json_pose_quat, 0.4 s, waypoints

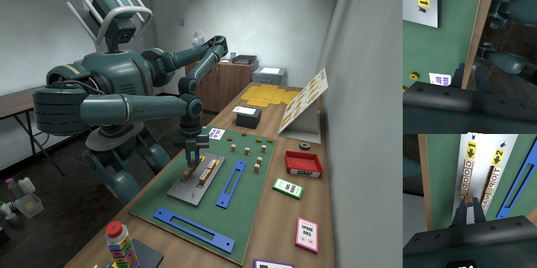R 428 -120 90, 1 0 -100, 90 43 1, 16. L 296 90 78, 0 0 -100, -100 0 0, 26. Base. Camera 697 -571 511, -40 77 -51, 89 45 -2
{"right": {"position": [0.428, -0.120, 0.090], "rotation": [0.003, 0.532, 0.847, 0.001], "gripper": 0.016}, "left": {"position": [0.296, 0.090, 0.078], "rotation": [0.002, 0.707, -0.707, 0.001], "gripper": 0.026}, "base": [0.000, 0.000, 0.000]}

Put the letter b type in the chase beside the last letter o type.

{"right": {"position": [0.414, -0.164, 0.089], "rotation": [0.001, 0.697, 0.717, -0.002], "gripper": 0.000}}
